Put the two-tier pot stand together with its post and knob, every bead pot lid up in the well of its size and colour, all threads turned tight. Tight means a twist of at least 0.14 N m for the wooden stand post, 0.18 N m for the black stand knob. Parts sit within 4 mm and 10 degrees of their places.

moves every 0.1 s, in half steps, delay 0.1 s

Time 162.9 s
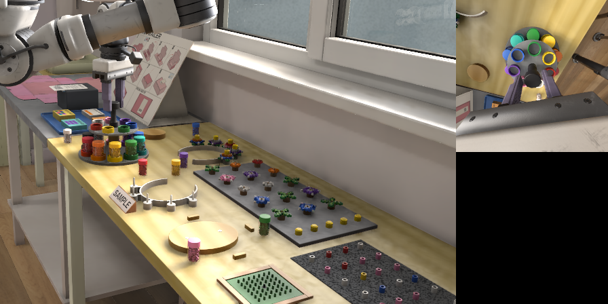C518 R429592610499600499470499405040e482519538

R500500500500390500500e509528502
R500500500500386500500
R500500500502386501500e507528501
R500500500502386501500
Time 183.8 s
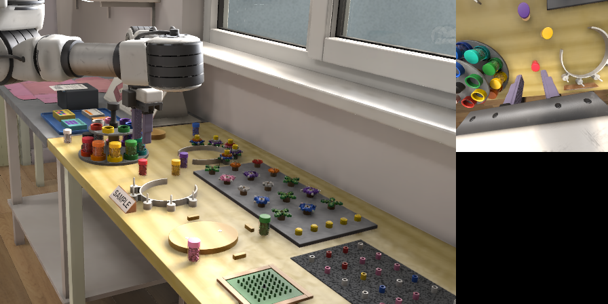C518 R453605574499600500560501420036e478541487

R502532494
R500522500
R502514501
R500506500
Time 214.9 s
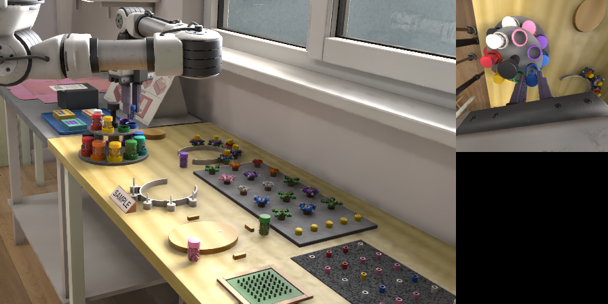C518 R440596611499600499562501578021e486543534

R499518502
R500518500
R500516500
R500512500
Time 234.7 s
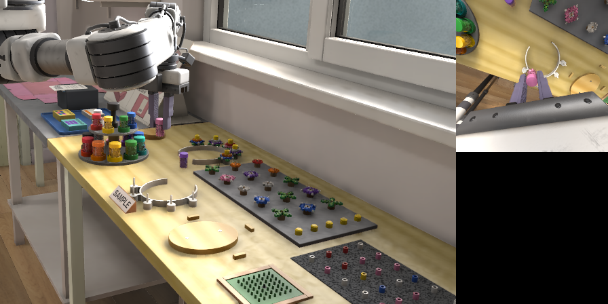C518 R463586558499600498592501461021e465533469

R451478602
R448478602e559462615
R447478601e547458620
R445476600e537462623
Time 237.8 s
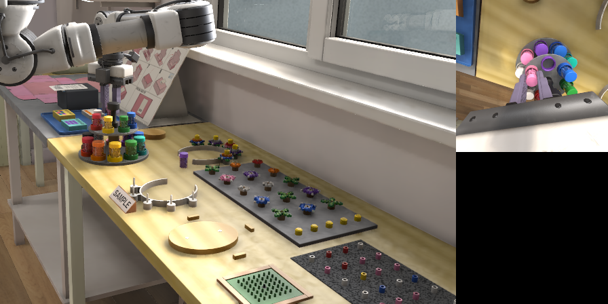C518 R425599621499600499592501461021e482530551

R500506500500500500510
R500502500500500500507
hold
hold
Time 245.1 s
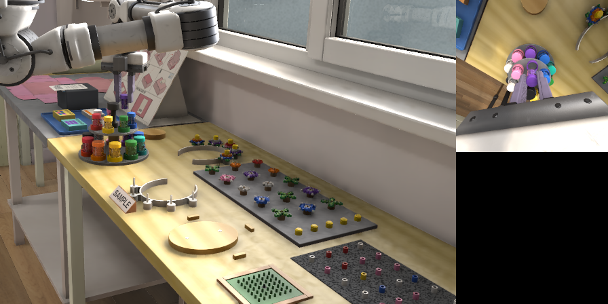C518 R435591620499600499599501486021e483530544

R500514500
R502508501
hold
R500500500
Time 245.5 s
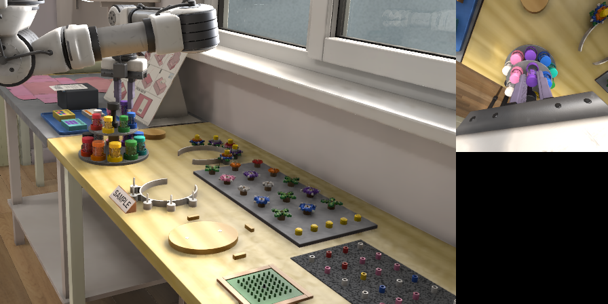C518 R435594620499600499599501486021e484531544

hold
hold
R503506500
R503514500
R502518501
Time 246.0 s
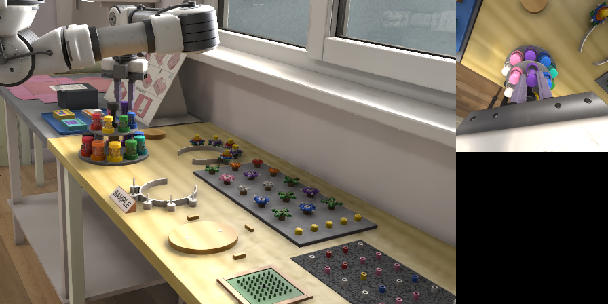C518 R435595620499600499599501486021e484532544

R500518500
R500516500
R500514500
R500510500
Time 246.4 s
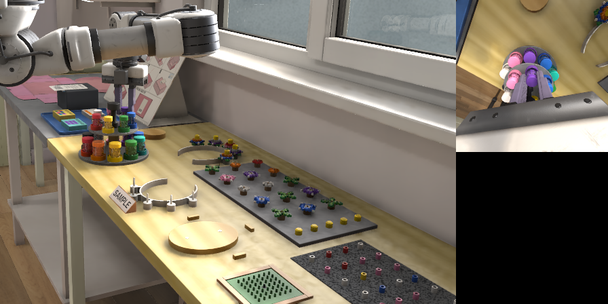C518 R435599620499600499599501486021e484534544

R500508500500500500510
R500504500500500500507
hold
hold
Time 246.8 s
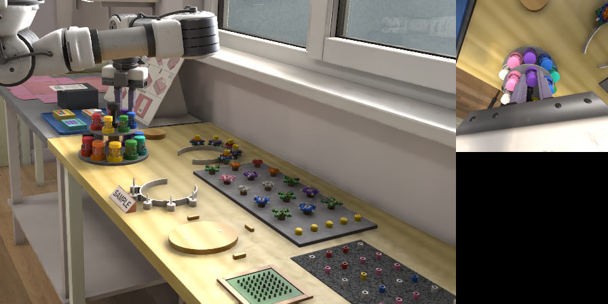C518 R435599620499600499599501486022e484535544

hold
hold
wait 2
R500486500
R500468500
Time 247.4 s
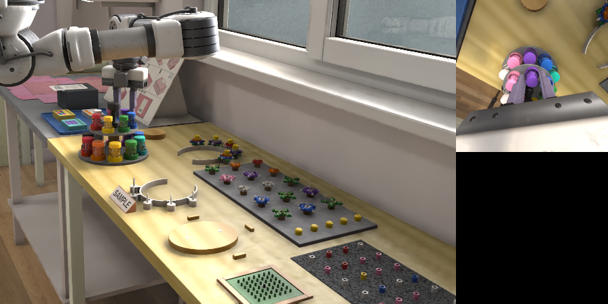C518 R435599620499600499599501486028e484534544

R501442498e495468496
R501422498500500500540e494460495
R498414493499500502540e493456489
R493418484499500502540
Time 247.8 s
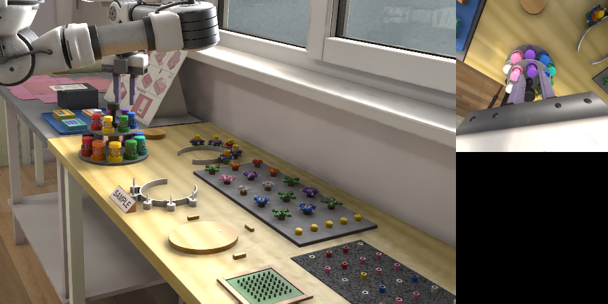C518 R435586619499600500599501486028e483527543

R486430463500500500540
R477444446500500500540
R473460432500502500540
R471472431499500502540e501482452
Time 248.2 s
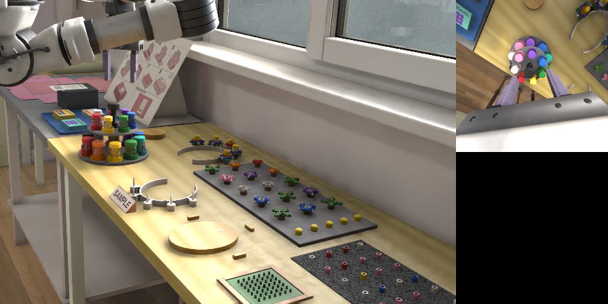C518 R431571609499600500599501486072e483521535

R477482443499500502539
R485488462
R492496481
hold
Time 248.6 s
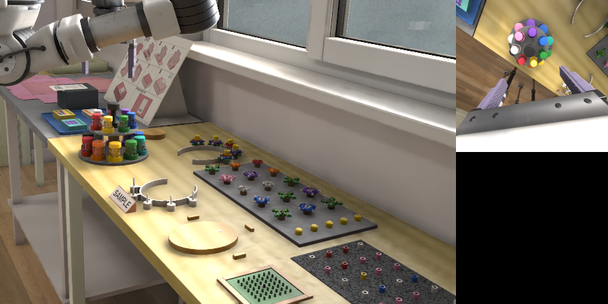C518 R427568600498600500599502486110e483519529

hold
hold
hold
hold
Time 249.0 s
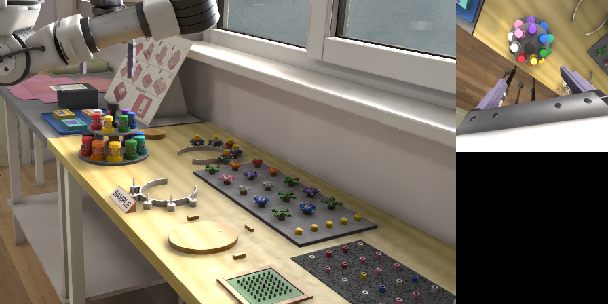C518 R427569600498600499599502486110e483519529

hold
hold
hold
hold
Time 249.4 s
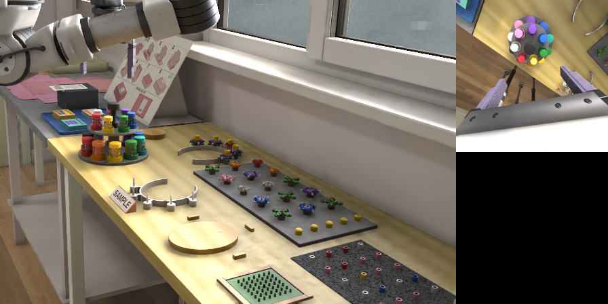C518 R427569600498600499599502486110e483519529

done
